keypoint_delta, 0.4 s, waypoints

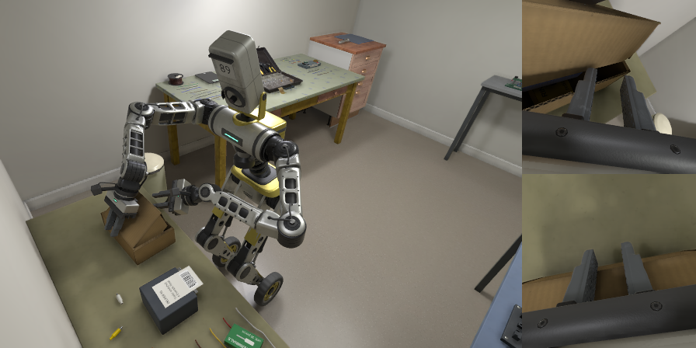R -412 767 676, -34 86 -37, -73 0 68, 28. L -302 740 792, -92 37 14, -4 -45 89, 28. Base. Camera 843, 5 60 80, 100 -8 0

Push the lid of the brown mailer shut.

R520521522464458460464458460 L502504504499498504501502496 B500500500
